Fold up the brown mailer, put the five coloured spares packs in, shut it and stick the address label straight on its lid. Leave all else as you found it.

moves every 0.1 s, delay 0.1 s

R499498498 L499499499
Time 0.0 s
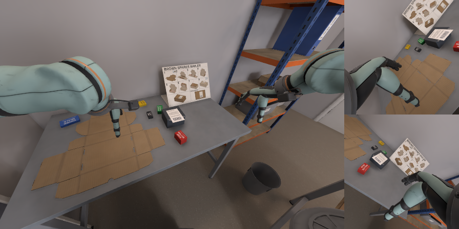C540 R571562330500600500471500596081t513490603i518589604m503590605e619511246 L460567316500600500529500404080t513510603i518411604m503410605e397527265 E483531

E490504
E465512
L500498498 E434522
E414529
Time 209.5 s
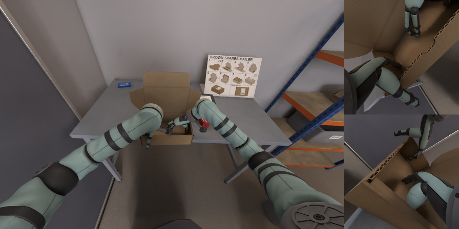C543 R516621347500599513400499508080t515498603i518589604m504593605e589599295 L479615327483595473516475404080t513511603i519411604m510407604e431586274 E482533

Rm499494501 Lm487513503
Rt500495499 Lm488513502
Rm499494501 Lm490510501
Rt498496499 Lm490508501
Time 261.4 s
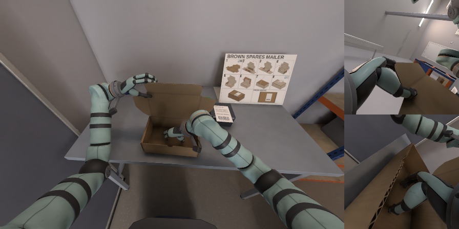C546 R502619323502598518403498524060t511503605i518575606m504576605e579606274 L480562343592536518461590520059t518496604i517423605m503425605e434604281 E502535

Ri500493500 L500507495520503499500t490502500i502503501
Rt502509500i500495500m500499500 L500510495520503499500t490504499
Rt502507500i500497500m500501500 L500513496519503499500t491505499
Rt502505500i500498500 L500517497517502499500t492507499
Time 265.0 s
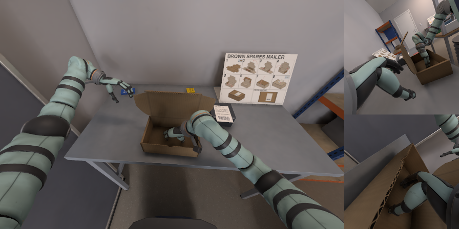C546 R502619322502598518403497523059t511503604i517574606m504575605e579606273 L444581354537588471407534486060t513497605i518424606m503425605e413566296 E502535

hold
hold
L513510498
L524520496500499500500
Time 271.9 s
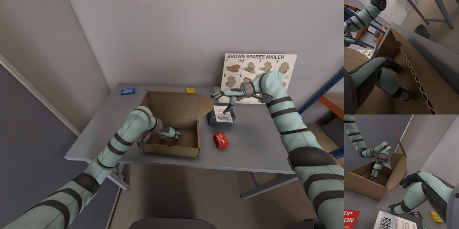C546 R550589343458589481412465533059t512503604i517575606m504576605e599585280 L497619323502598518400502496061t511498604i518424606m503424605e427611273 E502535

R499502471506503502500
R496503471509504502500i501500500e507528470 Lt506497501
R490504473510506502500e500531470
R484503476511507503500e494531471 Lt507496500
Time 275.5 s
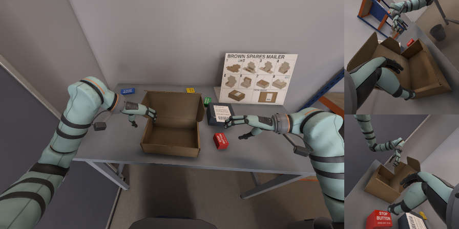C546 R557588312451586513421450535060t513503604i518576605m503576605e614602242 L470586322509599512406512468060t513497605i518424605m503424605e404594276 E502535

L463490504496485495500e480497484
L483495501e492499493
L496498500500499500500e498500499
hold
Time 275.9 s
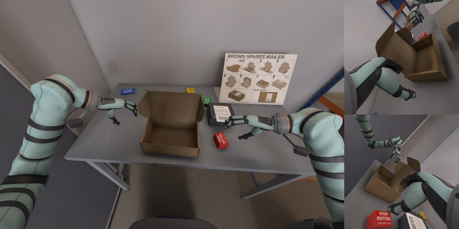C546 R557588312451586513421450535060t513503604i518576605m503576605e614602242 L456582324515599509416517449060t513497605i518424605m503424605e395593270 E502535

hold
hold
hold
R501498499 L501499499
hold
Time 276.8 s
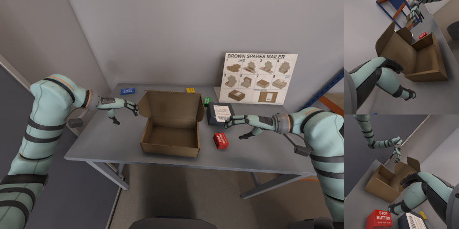C546 R558588312451586513421450535060t513503604i518576605m503576605e614602242 L456582324514599509416517449060t513497605i518424605m503424605e395593270 E502535

R497483525498478480500e508450561
R498497524498478475500t500498500e500453555
R498517516499481474500e494468539 L499499500
R495533503501482477500e490489523
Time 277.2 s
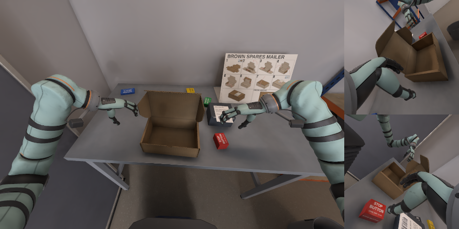C546 R557588320477597499403477511063t512502604i518577605m503578605e616587260 L456583324514599509416517449060t513497605i518424605m503424605e395593269 E502535

R492540493504483481500e488505511
R494527492503489489500e492508504
hold
hold
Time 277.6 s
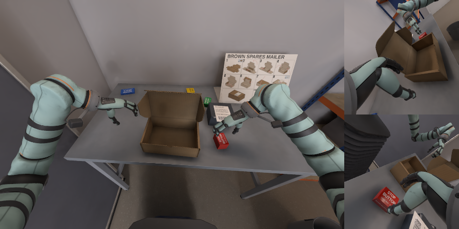C546 R556601319500600500400500490063t512502604i518577605m503578605e612585266 L456582324514599509416517449060t513497605i518424605m503424605e395593270 E502535

hold
R500508499
R500516498500499500500
R500511499
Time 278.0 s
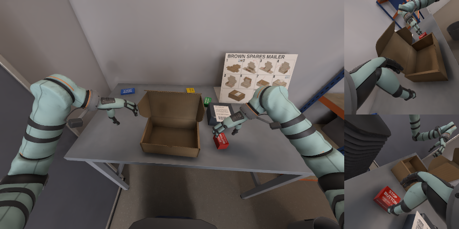C546 R556604319500600500400500490063t512502604i518577605m503578605e612586266 L456582324514599509416517449060t513497605i518424605m503424605e395593270 E502535

hold
R500499499
hold
R500500499t500504500i500495500m500497500
R500508499t500506500i500493500m500495500
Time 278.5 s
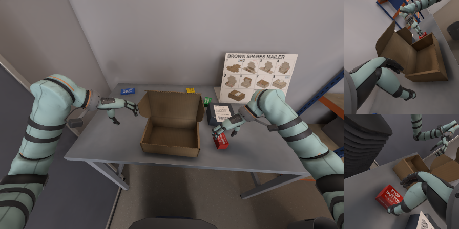C546 R556606319500600500401500490063t512502604i518577605m503578605e611588265 L456582324514599509416517449060t513497605i518424605m503424605e395593270 E502535

R500516499t500506500i500493500m500495500
R500520499t500506500i500493500m500495500
R501519499501499500500t500505500i500494500m500495500
R500511499t500505500i500495500m500495500
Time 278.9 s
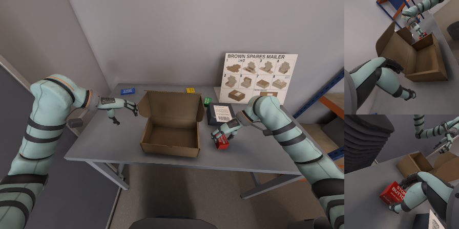C546 R556614319500600500401500489049t513508604i518568605m503572605e610592263 L456582324514599509416517449060t513497605i518424605m503424605e395593270 E502535

Rt500505500i500495500m500495500
Rt500504500i500496500m500495500
Rt500500501i500500501m500495500
Rt500499500m500495500
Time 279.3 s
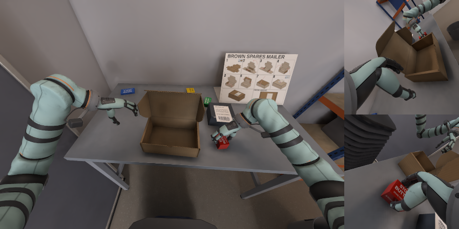C546 R556616319500600500401500489040t513512604i518564605m503565605e609594262 L456582324514599509416517449060t513497605i518424605m503424605e395593270 E502535

Ri500501500m500495500
Rt501509499i500495499m500499500
Rt501518497i499489498m500498499
R500497499t502525495i499486497m500495498
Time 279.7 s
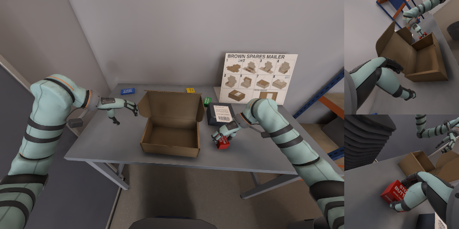C546 R556616319500600500401500489039t513512605i518563605m503563605e609594262 L456582324514599509416517449060t513497605i518424605m503424605e395593270 E502535

R500489498t501522495m500493498e499497504
R500480498t501522495i500484497m500491498
R500477499
R500477499
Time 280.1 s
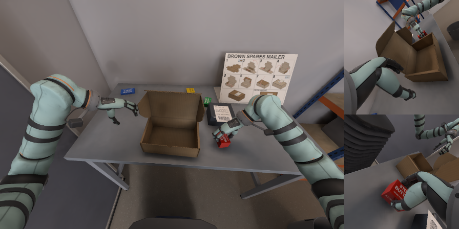C546 R556611319500600501401500489036t513514604i518563605m503563605e610592263 L456582324514599509416517449060t513497605i518424605m503424605e395593270 E502535

R500477499
R500478499
R500486499
hold
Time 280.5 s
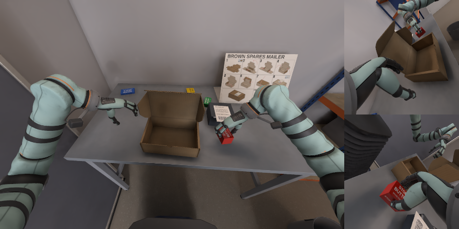C546 R556602319500600501401500489036t512514605i518562605m503563605e612585266 L456582324514599509416517449060t513497605i518424605m503424605e395593270 E502535

hold
hold
R491483489500503504500
R482466478500506508500e505499495
R477457473500507509500
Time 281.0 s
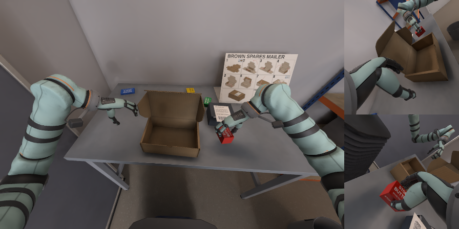C546 R554599317497600500400497491036t512514605i518562605m503563605e613584266 L456582324514599509416517449060t513497605i518424605m503424605e395593269 E502535

R474452471499506507500
R474449472496505502500
R473451475493505498500
R467466485495513498500e491473523
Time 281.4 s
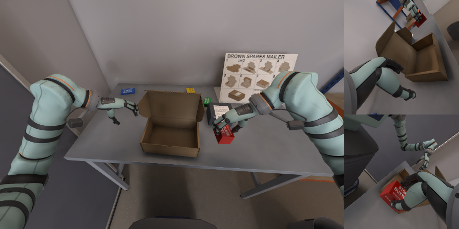C546 R544579306489599499401489500036t512514605i518562605m503563605e616576268 L456582324514599509416517449060t513497605i518424605m503424605e394593270 E502535

R460486496499522499500e485490521
R461506507503528499500e483500518
R466519516507531499500e482506515
R469524521508532497500e477507518
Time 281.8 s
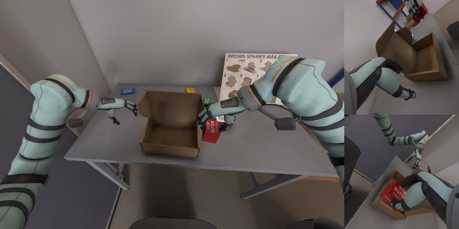C546 R528572304493600499405494530036t512514605i518562605m503563605e611568277 L456582324514599509416517449060t513497605i518424605m503424605e395593270 E502535

R470525523507533496500e470504523
R474530526503532496500e468505522
R481534529499529497500e470510516
R493533523496519501500e484518503
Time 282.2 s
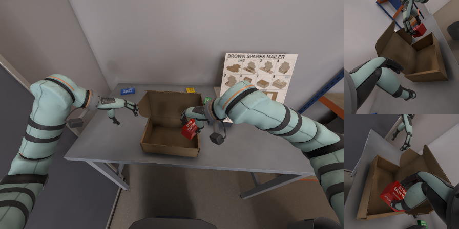C546 R516585315502600508429496570036t512514605i518562605m503563605e600570285 L456582324514599509416517449060t513497605i518424605m503424605e395593270 E502535

R504531513494509504500e499525491
R506531506
R503532501t503523495
R501532499500500501500
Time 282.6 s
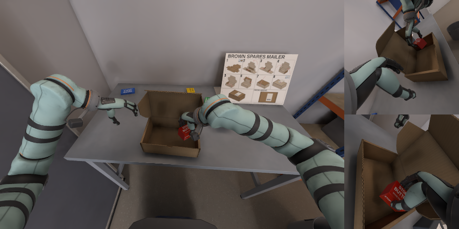C546 R515600322501600500443500582036t512514605i518562605m503563605e596579284 L456582324514599509416517449060t513497605i518424605m503424605e395593270 E502535

R500529499
R500522499
R500514499
R500506498
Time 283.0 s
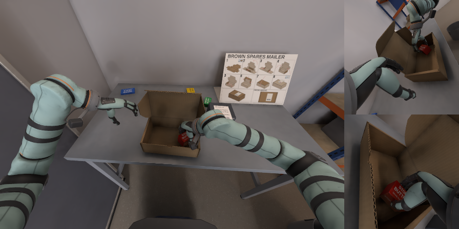C546 R515613322500600500443500582036t513514605i518562605m503563605e597588279 L456582324514599509416517449060t513497605i518424605m503424605e395593270 E502535

hold
hold
R501502499t501518497i499489498m501495499
Rt500506499i500496499m500498499
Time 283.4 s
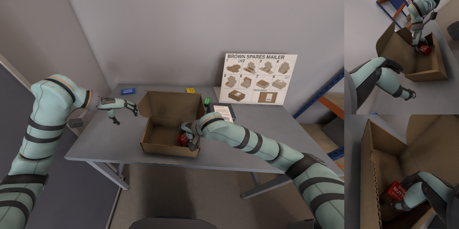C546 R515614322500600500443500582036t513514605i518562605m503562605e596589279 L456582324514599509416517449060t513497605i518424605m503424605e395593270 E502535

Rt500499500i500501500m500501500
Rt500499500i500501500
Rt500498500i500502500m500502500
Rt500498500i500502500m500502500
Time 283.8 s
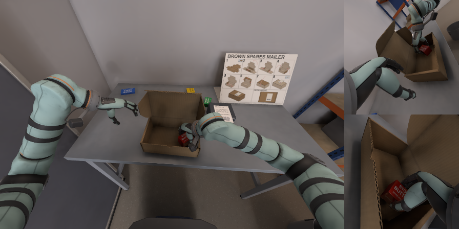C546 R515615322500600500443500582040t513512605i518564605m503564605e597589278 L456582324514599509416517449060t513497605i518424605m503424605e395593270 E502535

Rt500495500i500506500m500506500
Ri500506500m500506500
Rt500497500
Ri499502500
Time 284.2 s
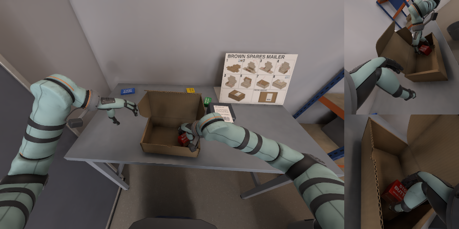C546 R515615322500600500443500582050t513507605i518570605m503570605e597589278 L456582324514599509416517449060t513497605i518424605m503424605e395593270 E502535

R500496499
R500484499
R500471499
R501466499t500501500
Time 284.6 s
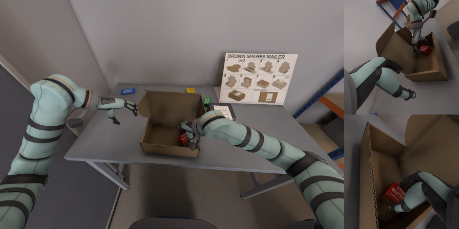C546 R515610322500600500443500582052t513507605i518571605m503571605e596587279 L456582324514599509416517449060t513497605i518424605m503424605e395593270 E502535

R501465499
R500465499
R500468499
R501480499
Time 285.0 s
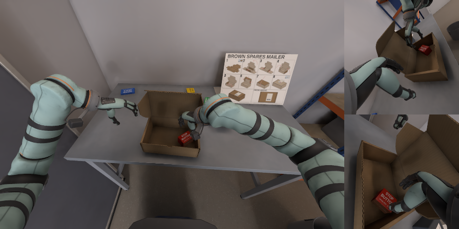C546 R515596322500600500443500582051t513508605i517571605m503571605e597577285 L456582324514599509416517449060t513497605i518424605m503424605e395593270 E502535

R501492499
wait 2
R500499499
hold
R498489492500499498500 L492489502505497497500
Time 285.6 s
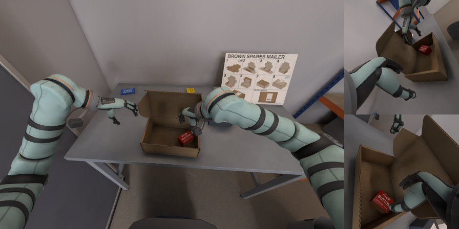C546 R515592322500600500443500582051t513508605i517571605m503571605e597573286 L456582324514599509416517449060t513497605i518424605m503424605e395593270 E502535

R495473479500498495500e494476511 L478472508515494491500
R495458469499497494500 L471460516522489488500
R499449465496499493500 L474454525523483487500e519515505
R512448468491504493500 L478455523523481488500e525517508
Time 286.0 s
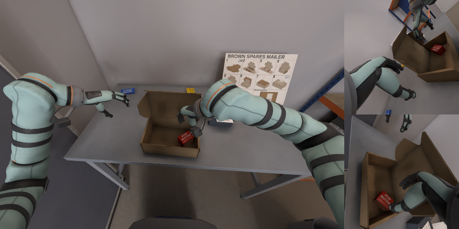C546 R514582314505600500441503581051t513508605i517571605m503571605e595562290 L448572329523593530424536446060t513497605i518424605m503424605e395596267 E502535

R532453476487511493500 L477463511525484491500e525521501
R547460482488517491500 L479481506526488492500
R555468486491519487500 L484508510522490490500
R553471499498521485500 L489519511515492491500
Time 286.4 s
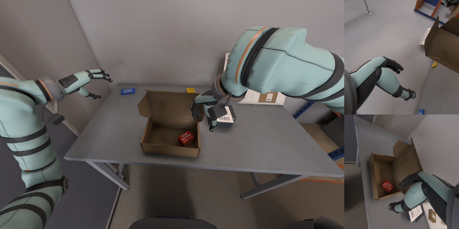C546 R526563303516597484455522587051t513508605i517571605m503571605e602534286 L438557337526571565445567450060t513497605i518424605m503424605e407606267 E502535

R544469520508523484500 L495512506507495495500
R534470537515524484500e493472492
R528475546519525485500e487481501
R528485543521522489500e493493502
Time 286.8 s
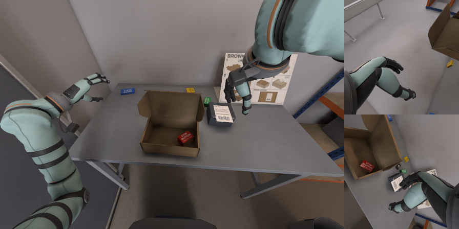C546 R546550310530594484492520598051t513508605i517571605m503571605e605518276 L435562341527559576455578456060t513497605i518424605m503424605e419615262 E502535

R532498533520517494500e507507498
R528505520515512498500e511514498
R515503508
hold
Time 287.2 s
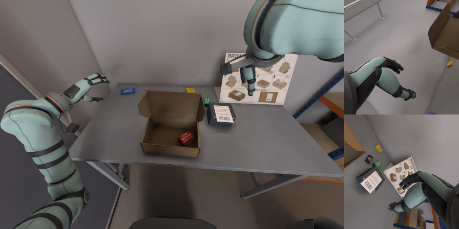C546 R558548326537593499519493598051t513508605i517571605m503571605e606518275 L435562340527559576455577456060t513497605i518424605m503424605e419615261 E502535

hold
hold
hold
R501498498 L501497499
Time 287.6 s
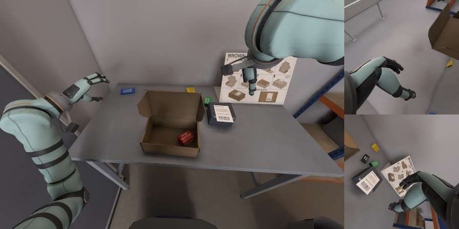C546 R559548326537593500520492598051t513508605i517571605m503571605e607519275 L435562340527559576455578456060t513497605i518424605m503424605e419615262 E502535

R501492498501500500500e499486494 L500491499501500500500e479489490
R500483497e497468487 L500483498e456474477
R498475495e495461486 L499476496e450460474
R499472496e495463487 L499473495e453453477
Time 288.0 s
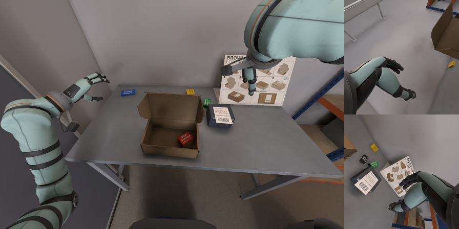C545 R559548327537593501520491598051t513508605i517571605m503571605e606515273 L435561342526559577454578456060t513497605i518424605m503424605e408613258 E502535

R500473499e495467490 L500474498e461452482
R501477501e495471492 L501478501e470455485
R501482502e496474494 L501482502e476458486
R501484501e496476495 L501483501e478458486
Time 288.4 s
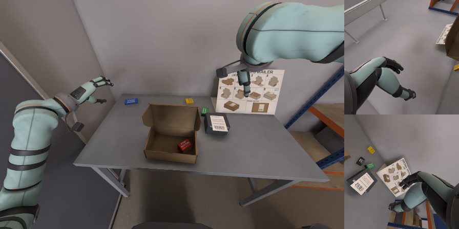C542 R559548334538593501520491597051t513508605i517571605m503571605e604511275 L435562348527558577455578456060t513497605i518424605m503424605e392604257 E502535

R501488500e497479496 L500489500e479459486
R500496499e498488498 Le482469490
hold
L500498500500500500500
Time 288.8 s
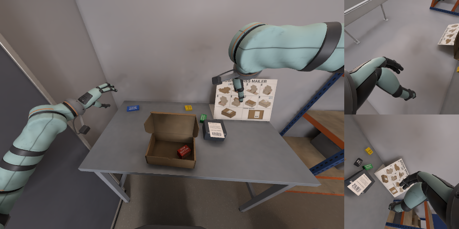C541 R559553339538593501520491597051t513508605i517571605m503571605e603511277 L436566353527558577455578457060t513497605i518424605m503424605e383597255 E502535

R499496499
L500498498
hold
hold
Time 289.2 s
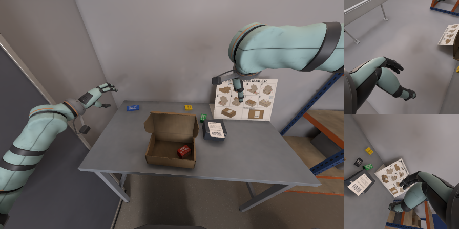C541 R559553338537593501520491597051t513508605i517571605m503571605e603510277 L436566353527559576455578456060t513497605i518424605m503424605e383596255 E502535

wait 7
L500499499
hold
hold
hold
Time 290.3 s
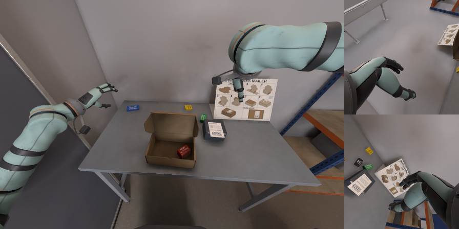C541 R559553338537593501520491597051t513508605i517571605m503571605e603510277 L436566353527558577455578456060t513497605i518424605m503424605e383597255 E502535

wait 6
Le504504502
Le516516506
Le528527510
Le534529513
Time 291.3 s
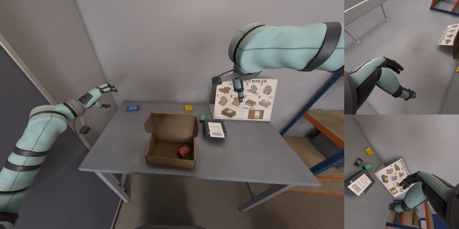C541 R559553339538593501520491597051t513508605i517571605m503571605e603510277 L436566353527558577455578457060t513497605i518424605m503424605e386600256 E502535

Le537526514
Le540523515
Le536517514
hold
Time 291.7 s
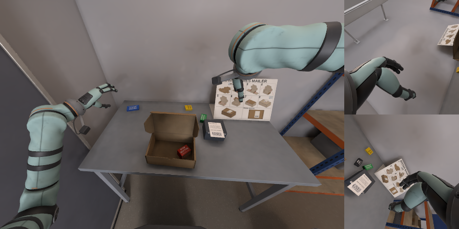C541 R559553338538593501520491597051t513508605i517571605m503571605e603510277 L436566353527558577455578457060t513497605i518424605m503424605e402611262 E502535

hold
hold
B500501499
B503505492
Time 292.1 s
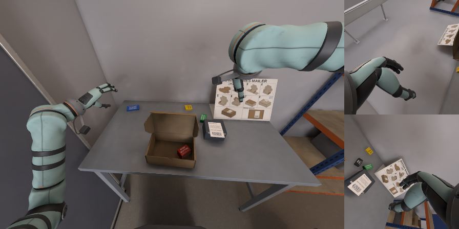C541 R559552338537593501520491597051t513508605i517571605m503571605e603510277 L436566353527558577455578456060t513497605i518424605m503424605e406613263 E502535

B507512478
B512520463
B517528450
B521534440
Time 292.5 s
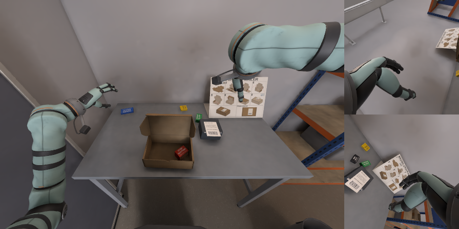C541 R559553339537593501520491597051t513508605i517571605m503571605e602510279 L435566353527558577455578457060t513497605i518424605m503424605e405613262 E502535

B523537434
B524538431
B523537432
B521534437
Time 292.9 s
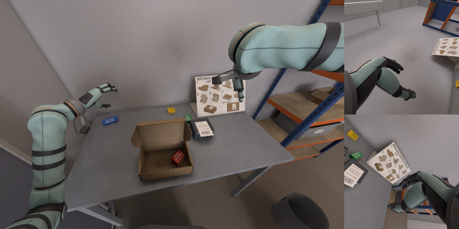C541 R559552339538593501520491597051t513508605i517571605m503571605e604510278 L436566353527558576455578456060t513497605i518424605m503424605e408613260 E502535

B519530446
B514523459
B509515473
B504507488
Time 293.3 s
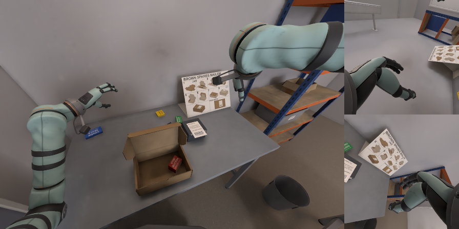C541 R560552338538593501520491598051t513508605i517571605m503571605e605510276 L436567352527559576455578456060t513497605i518424605m503424605e408613261 E502535

hold
hold
hold
hold
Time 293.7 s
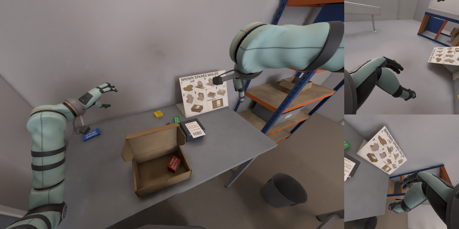C541 R559552338537593501520491597051t513508605i517571605m503571605e603510277 L436566352527558577455578457060t513497605i518424605m503424605e406613264 E502535

hold
hold
hold
hold
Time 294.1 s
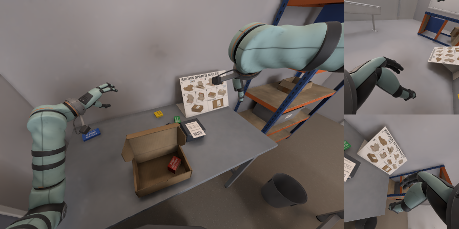C541 R559553338538593501520491598051t513508605i517571605m503571605e603510276 L436566353527558576455578456060t513497605i518424605m503424605e406613263 E502535

hold
E501500
E516502
E545506
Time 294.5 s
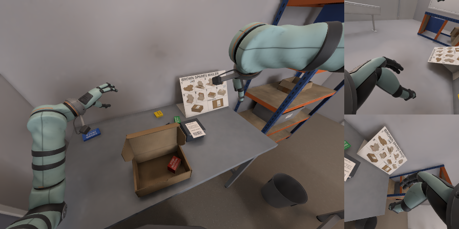C541 R560552338537593501521491597051t513508605i517571605m503571605e603510276 L436566353527558576455578457060t513497605i518424605m503424605e406613264 E502535

E578511
E602514
E610515
E598513
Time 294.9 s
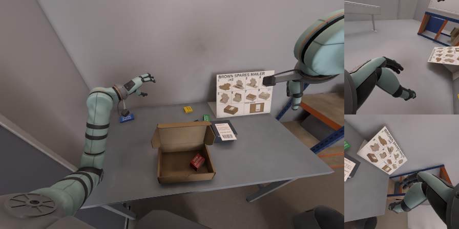C543 R593552313536593488551491585051t513508605i517571605m503571605e614509240 L481565368551558563443578474060t513497605i518424605m503424605e424612293 E521537

E569510
hold
hold
hold
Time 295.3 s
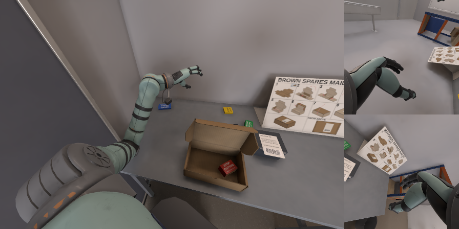C544 R614551283531593479574491567051t513508605i517571605m503571605e613509208 L522565368567558546438578491060t513497605i518424605m503424605e446612313 E538540

hold
hold
hold
L498499502500498501500t500501500i500499500m500499500
L489503516499490504500t500507500i500493500m500494500
